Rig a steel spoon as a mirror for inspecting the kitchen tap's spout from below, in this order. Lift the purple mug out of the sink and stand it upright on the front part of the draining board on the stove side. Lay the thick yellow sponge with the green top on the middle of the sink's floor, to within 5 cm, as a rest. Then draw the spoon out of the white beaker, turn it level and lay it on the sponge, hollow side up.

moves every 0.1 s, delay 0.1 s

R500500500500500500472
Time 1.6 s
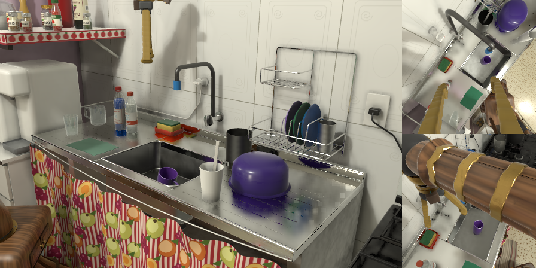C519 R447552631500600500509500400140

R502502499500501500500
R506506498500502501500
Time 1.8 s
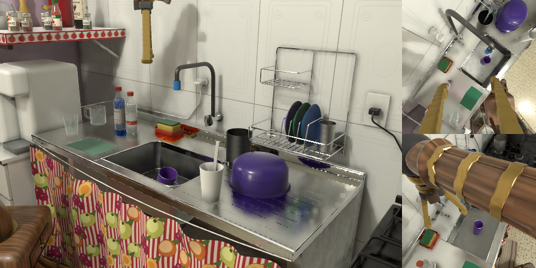C519 R447552631500600500508500400140

R510514495501505502500
R514523490502508503500
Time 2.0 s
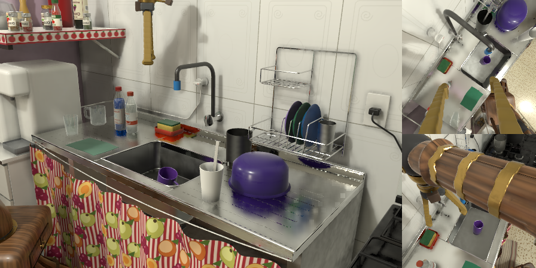C519 R449554630499600500506500400132

R514531484502510504500
R510538480502512505500
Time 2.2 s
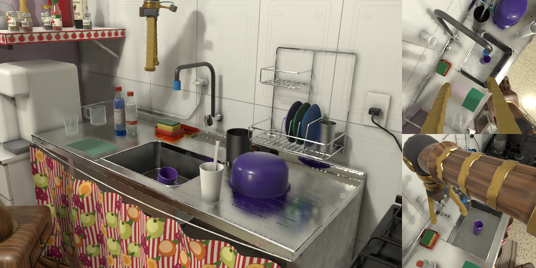C519 R452560627496600502499502400115

R504542475502512505500
R499542473502512505500
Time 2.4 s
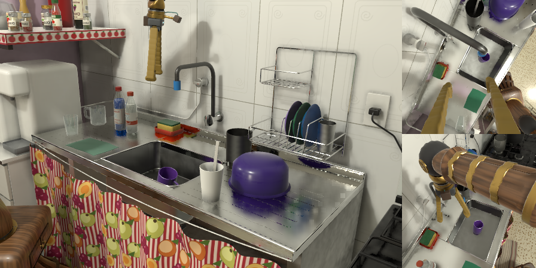C519 R454570623492600505489504401112

R495542472501512504500
R494542471501512504500
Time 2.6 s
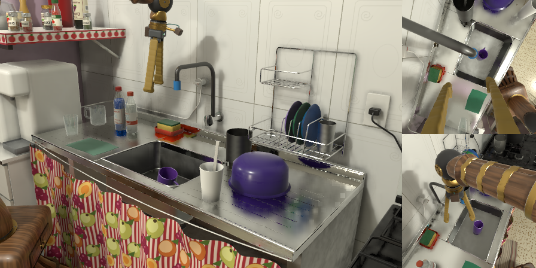C519 R453579616488599507480505402112

R495542472501511504500
R497543472501510504500
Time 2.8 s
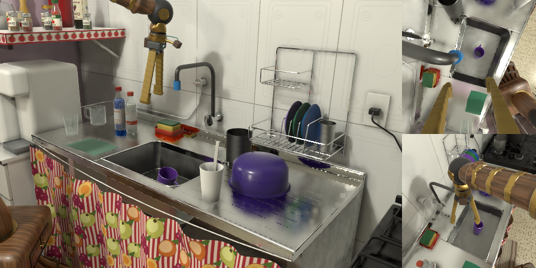C519 R452589610486598510471505404112

R500543473501509503500
R504543474501509503500
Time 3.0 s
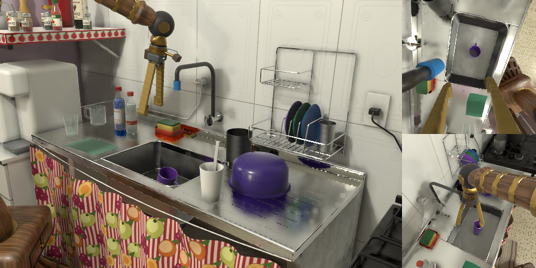C519 R452599604483598512464506407112

R508543476500508503500
R512544478500508503500
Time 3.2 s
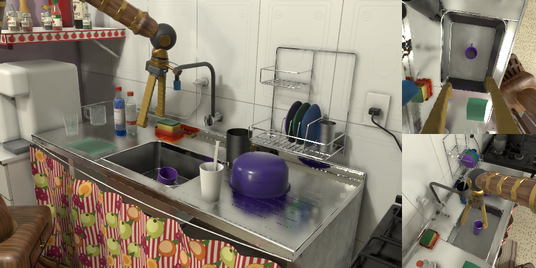C519 R453608598481597515457506410112

R515543479500507502500
R519543480500507502500
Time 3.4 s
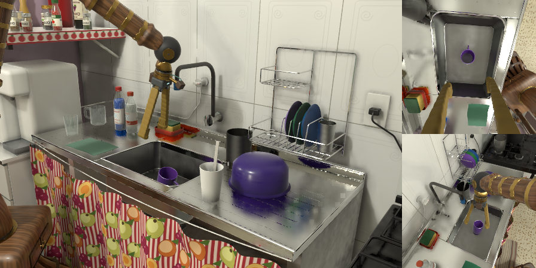C519 R456618593480596517452505413112

R522543483500506502500
R523543486500506501500
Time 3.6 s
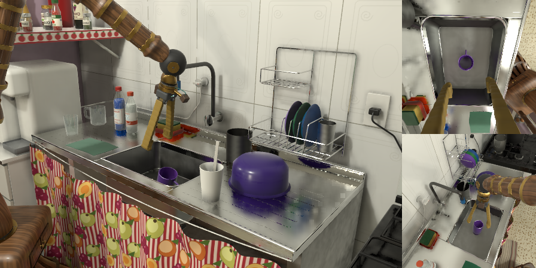C519 R460628589478596519447504415112

R522540489500506501500
R519535492500505501500
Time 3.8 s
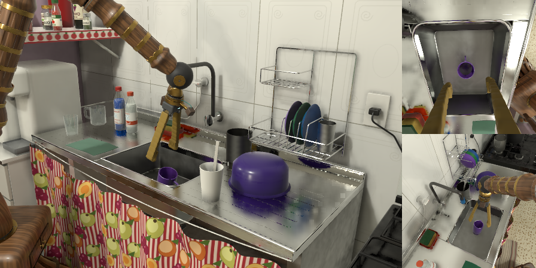C519 R465638586477595520443504418112

R515527495500503500500
R509518498500502499500
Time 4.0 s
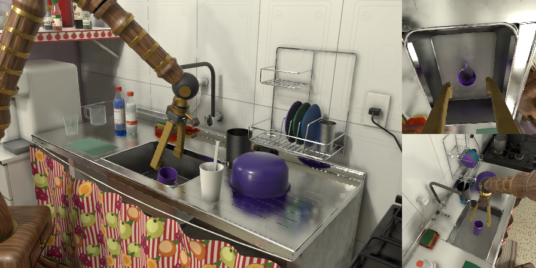C519 R470645585477595521440503420112

R504509500
R501503500
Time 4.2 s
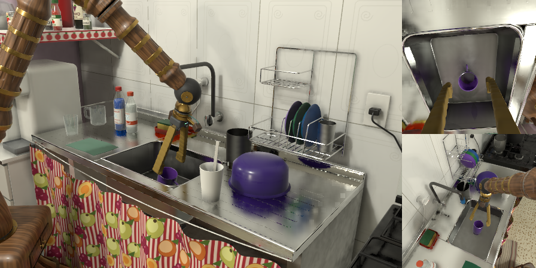C519 R471649584477595522439503420112

hold
R500499500500500500500
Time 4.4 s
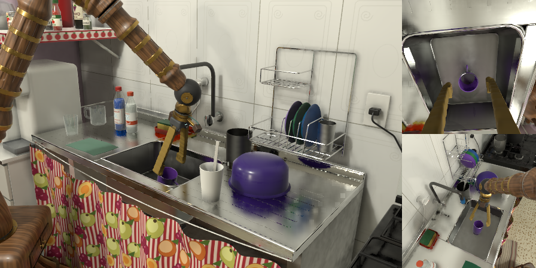C519 R471649584477595521439504420112

hold
R500500500
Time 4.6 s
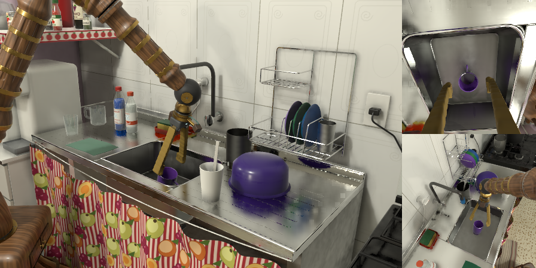C519 R471649584477595521439504420112

R499504501500501499500
R498509502
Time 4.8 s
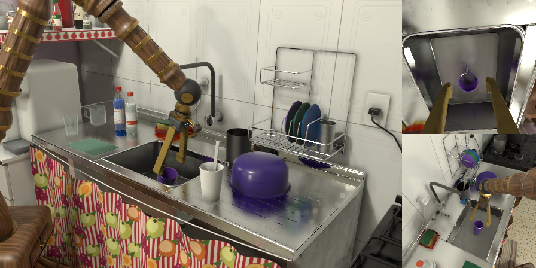C519 R471649584478595522439504421112

R496517504500502498500
R494526507499503497500
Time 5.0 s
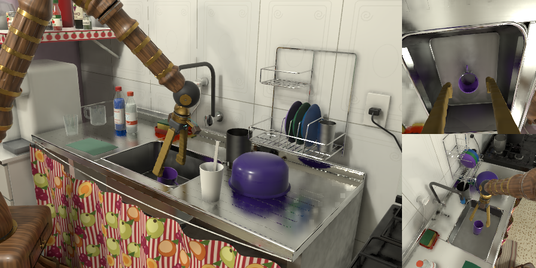C519 R471652585479595522439504421112

R493528507499502497500
R494526506500501498494
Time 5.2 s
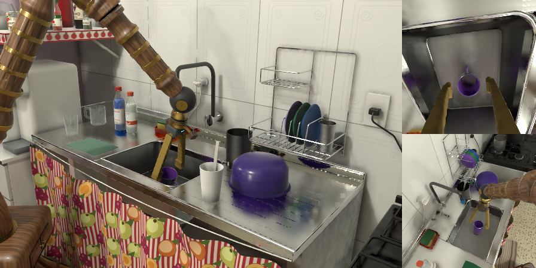C519 R469658587481596521437505422112

R496521504
R497514503
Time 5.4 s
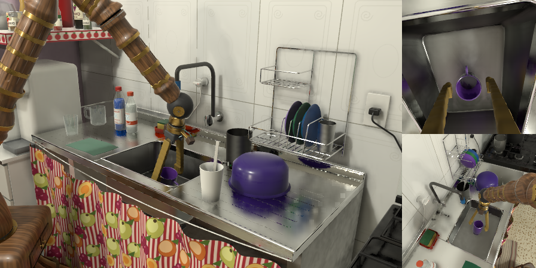C519 R468664588482596522437505423112

R498507502
hold
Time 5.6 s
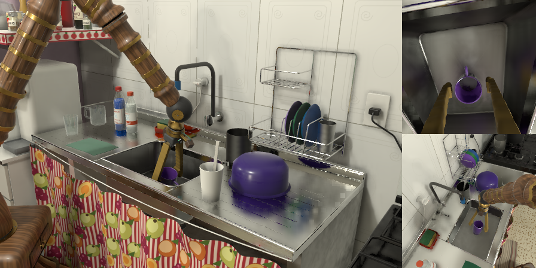C519 R468667589482596522437506423110

hold
R501499500500500500460
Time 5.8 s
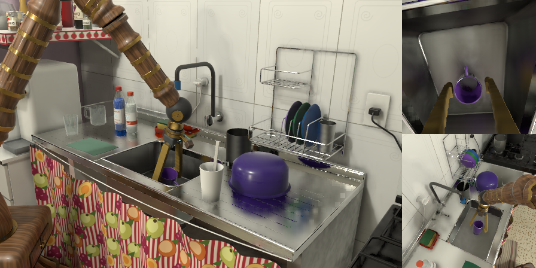C519 R467667589482596522437506423106

hold
hold
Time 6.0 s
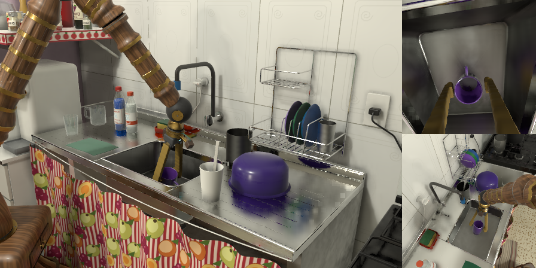C519 R468667589482596522437506423098

hold
hold
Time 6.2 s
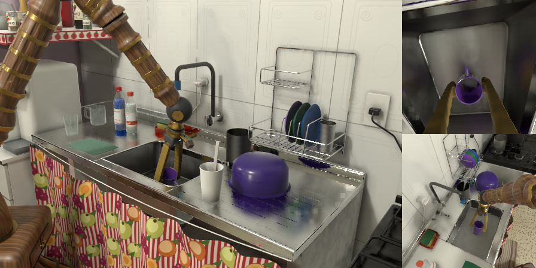C519 R468667589482596522437506423085

hold
R500499500500500500490
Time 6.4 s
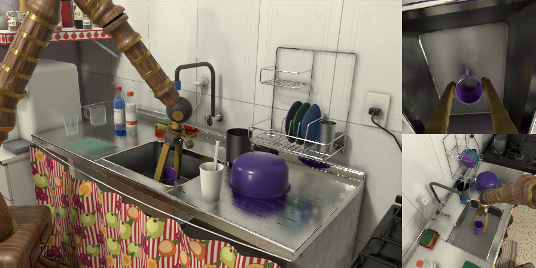C519 R468667589482596522437506423084

R500494500500500500490
R500486499499500499490
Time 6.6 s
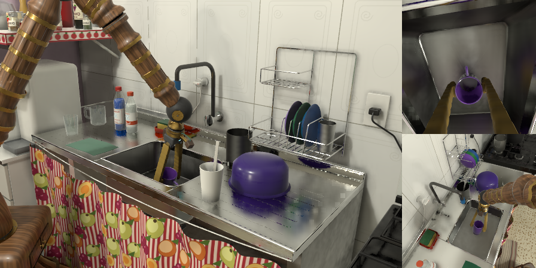C519 R468666589482596522437506423084

R500473496497500497500
R500461494495500496500
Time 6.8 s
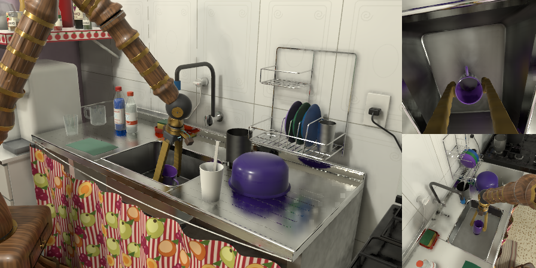C519 R468663588484597520437506423084

R501454491492500495500
R502451488490500493500
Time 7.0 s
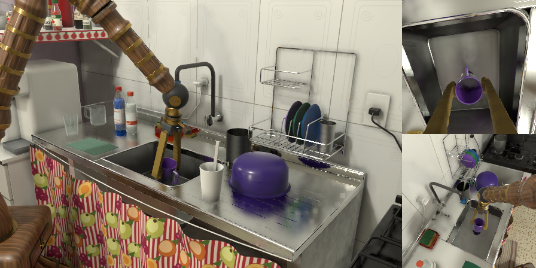C519 R468653587487598516437505423084

R502452488490500492500
R502456490491500493500
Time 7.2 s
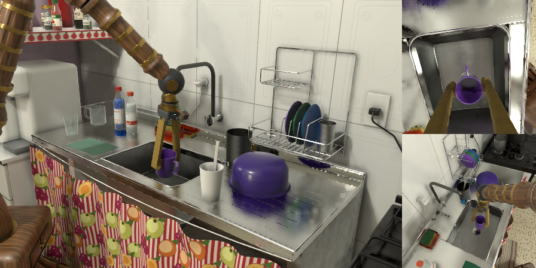C519 R468642584493599509437503422084

R502467493494500495500
R501480496496500497500
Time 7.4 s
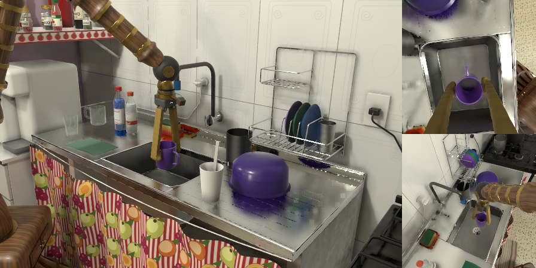C519 R469633582499600503437501422084

R500491498
R500497499
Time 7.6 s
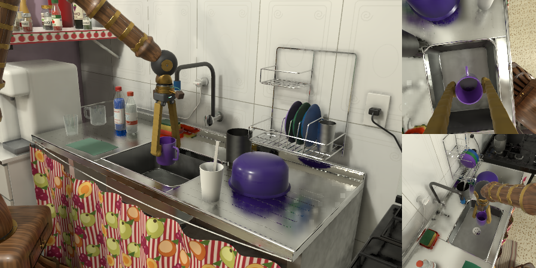C519 R469630581500600500437501422084

hold
hold
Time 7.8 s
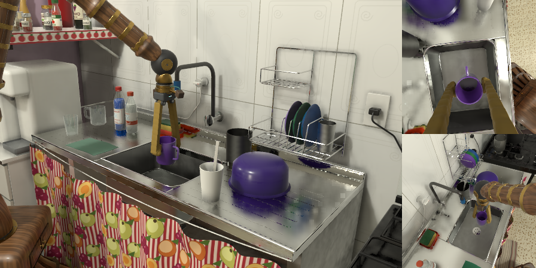C519 R469630581500600500437500422084

R501496496
R503492491
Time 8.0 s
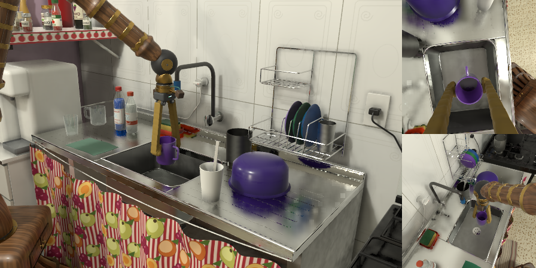C519 R469630581500600500437500422084

R506485483
R509479475499500500500
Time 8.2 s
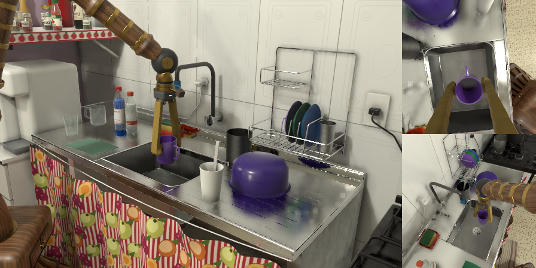C519 R470628578500600501437501422084

R512475468
R514473463
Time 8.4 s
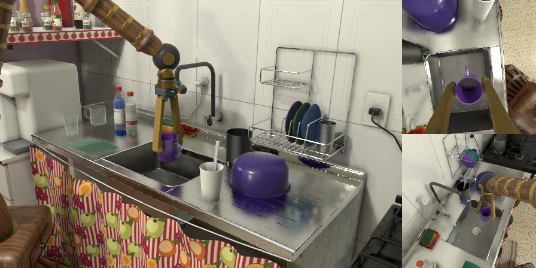C519 R472623572500600501437501422084

R515474460
R515475459
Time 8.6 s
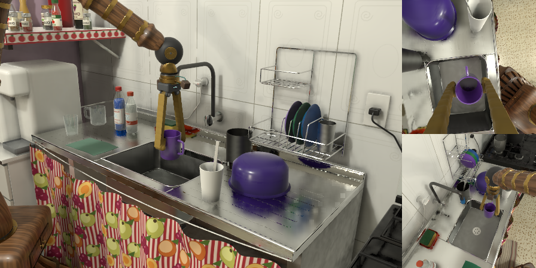C519 R475617563500600501437501422084

R515476458
R516476458
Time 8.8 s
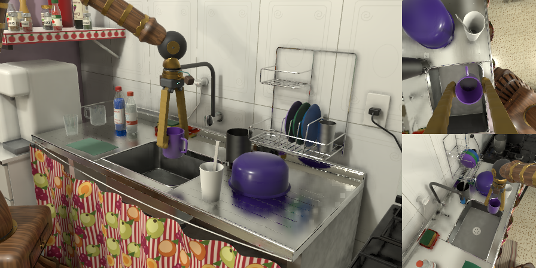C519 R479611554500600501437501422084

R516478458498500500500
R517480458
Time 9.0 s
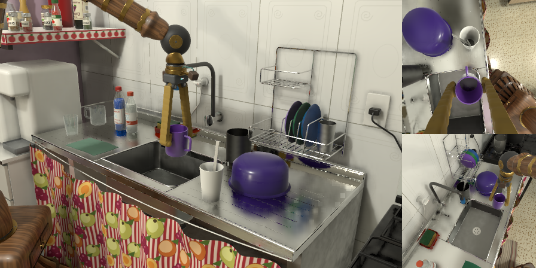C519 R482606545500600501437501422084

R519481457
R520483457
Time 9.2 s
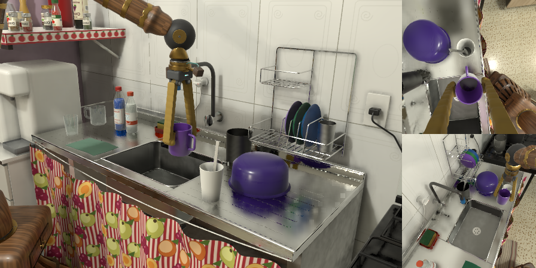C519 R486602535500600501437500422084

R521486458
R523488458
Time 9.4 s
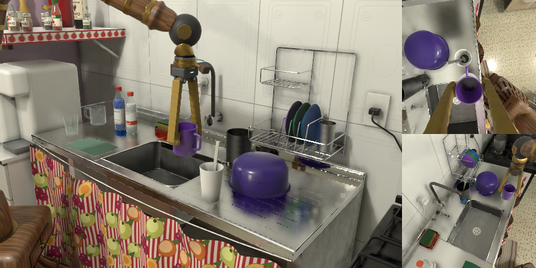C519 R490598526500600501437500422084

R526491458498500499500
R529496460
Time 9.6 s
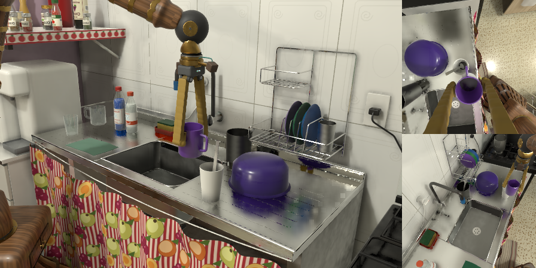C519 R496596516500600500437500422084

R532501463498500500500
R534506466498500500500
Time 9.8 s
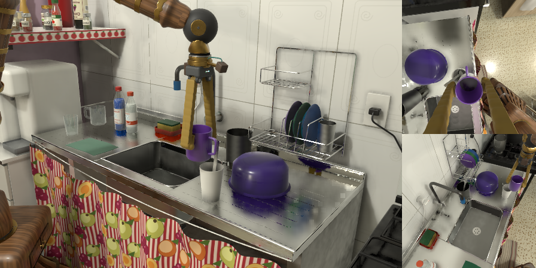C519 R502596507500600500437500422084

R536511469498500499500
R537516473
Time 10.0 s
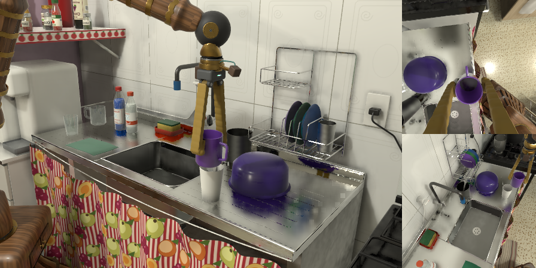C519 R510597500499600499437499422084

R538521478
R538525482
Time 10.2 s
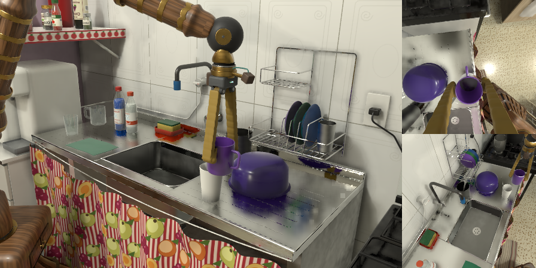C519 R518601494499600499437499422084

R537530487
R536533491498500499500
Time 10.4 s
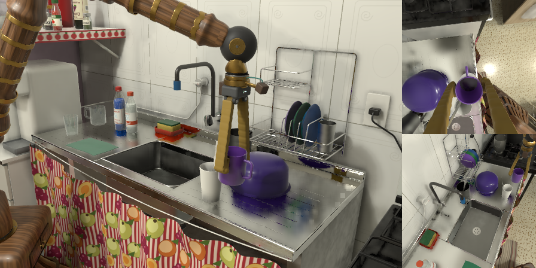C519 R526607490499600499437498422084

R532535494
R528536497
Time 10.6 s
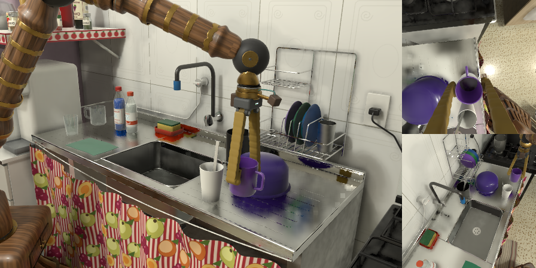C519 R534615488499600497437497422084

R521534499
R514529500
